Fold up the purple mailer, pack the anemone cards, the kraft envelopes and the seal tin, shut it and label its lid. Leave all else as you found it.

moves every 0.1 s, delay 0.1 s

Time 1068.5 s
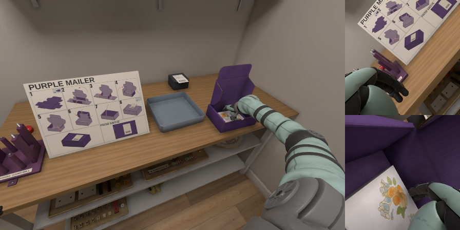C540 R591638410524597510467499594081t514479598i519597600m504596603e598581313 L402611274497600508532509406035t512485605i518437606m503437605e378577182 E466535

Re490521498
hold
R501498499e496506500
hold
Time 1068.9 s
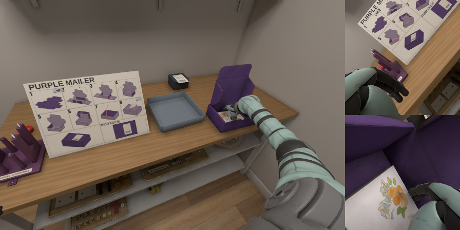C540 R592638410524597509467499594081t514479598i518597600m504595603e595588312 L402611274497600508532509406035t512485605i518437606m503437605e378576182 E466535

hold
R500499499500500500500t499504502i499484505m500490502 L498503499500492499500
Rt499501501i500495502m500497501 L495506500499485499500
Rt500499500i500501500m500501500 L494507501498482499500
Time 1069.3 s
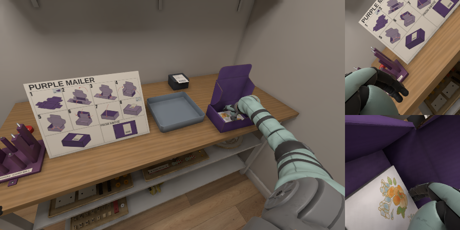C540 R592638410524597509467499594081t515479598i518597600m504595603e594589312 L401611274497600508537508407035t512485605i518437606m503437605e378577182 E466535

Rt500499499i500501499m500501499 L495507501499481499500
Rt500499498i500501499m500501498 L495508501499482499500
R500497499t500498498i500500499m500501498 L495508501499482499500
R500489499t499496496i500504496m500506495 L494507501499482499500
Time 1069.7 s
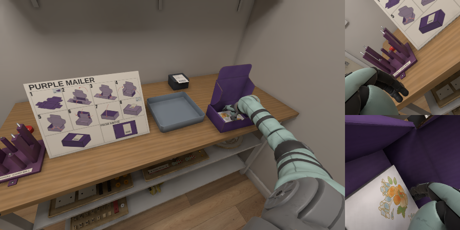C540 R592638410524597509467499594081t515477597i518600598m504598601e594589312 L399615275498600505561505421035t512485605i518437606m503437605e379582189 E466535

R500480499t498496496m500507494 L494507501498482499500
R500469498t498499498i500503498m500505496 L495507500498482499500
R500461496t499502501 L495508500499482499500
R499455493 L494507500499482499500
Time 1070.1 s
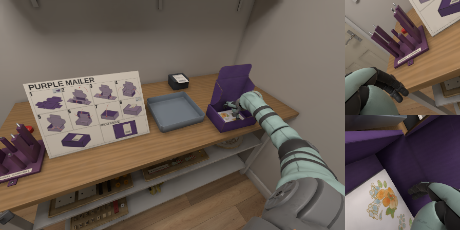C540 R592631409524597510467499594081t513473592i518604594m504604596e596586311 L396619275499600502580502441035t512485605i518437605m503437605e380586195 E466535

R497454487499499501500m500500501 L494507500499483499500
R494465472498497503500m500499501 L496504500499490500500
R490477458497495505500
R486485453496494506500i500499500
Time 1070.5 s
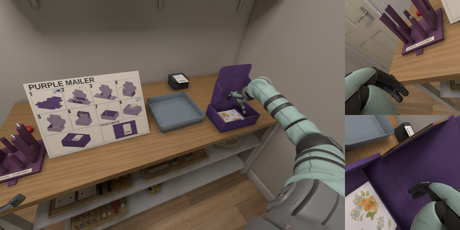C540 R590614403523597509465499594081t513475594i518604595m504605596e605578306 L394623276500600500592500460035t512485605i518437606m503437605e382589200 E466535

R482489453496494506500
R475493457496493505500
R467496461496492504500e509503483
R461500466497491503500
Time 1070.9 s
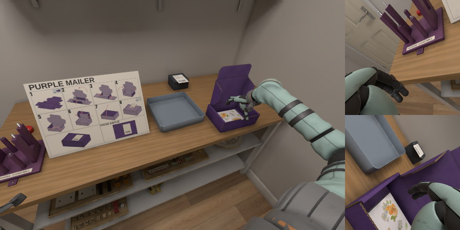C540 R581609384514599507457500590081t513475594i518603595m504604596e614576294 L394622276499600500592500460035t512485605i518437606m503437605e381589201 E466535

R458502471497490503500
R457502472497490503500
R456502472498490503500
R456502472498490502500
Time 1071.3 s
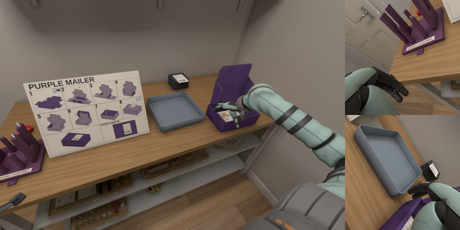C540 R564610371510599505444501583081t513475594i518603595m504604596e616577291 L394622276499600500592500460035t512485605i518437606m503437605e381589201 E466535

R456502473498491502500e494503509
R456503473498491503500e491506511
R456503473498490503500e491504513
R456502473498490502500e489503516
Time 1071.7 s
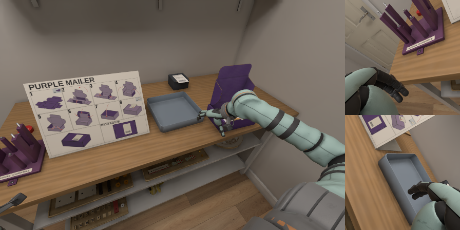C540 R544612360507600504433502575081t513475594i518603595m504604596e613578295 L394622276499600500592500460035t512485605i518437606m503437605e381589201 E466535

R456502473498490502500
R455502473498490503500
R456503473498490503500
R456502473499490503500e476516520
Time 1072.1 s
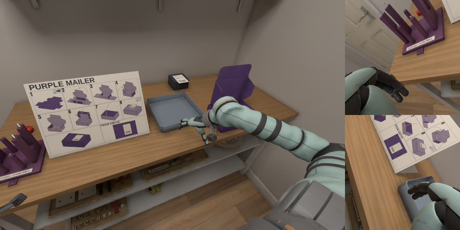C540 R525614349504600503423502564081t513475594i518603595m504604596e608579303 L394623276499600500592500460035t512485605i518437606m503437605e381589201 E466535

R456502473499490503500e472520520
R458502474498491502500e470519519
R463501477498492502500e471517516
R477500485499495502500
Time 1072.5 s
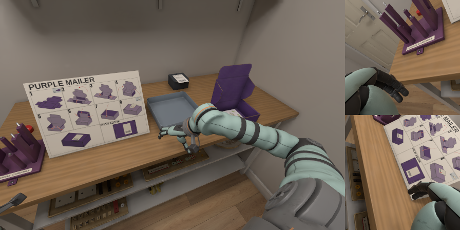C540 R507615337502600501415501553081t513475594i518603595m504604596e597586311 L394623276499600500592500460035t512485605i518437606m503437605e382589201 E466535

hold
hold
R501498499
hold
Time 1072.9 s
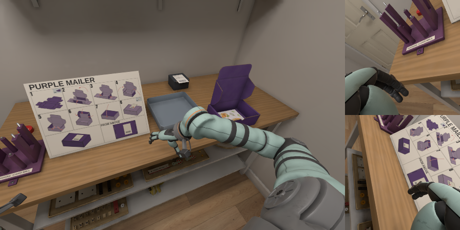C540 R501616334500600500413500549081t513475594i518603595m504604596e592588314 L394623276500600500592500460035t512485605i518437606m503437605e382589201 E466535

hold
hold
R501499500
hold
R501499499
